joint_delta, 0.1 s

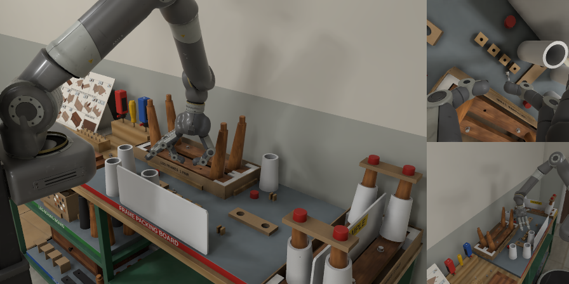R joints 29 44 38 112 -48 53 -118, 514 30 939, -16 3 -99, -69 71 13, 23, tips 0 -26 158, 30 125 157, 0 20 160, -30 125 157. Torso joints 857. Base. Camera -206 -923 1515, 60 70 -39, 75 -66 0

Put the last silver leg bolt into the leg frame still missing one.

R428508502484478549496499t500499500i500500500m500499500r500500500 B500500500
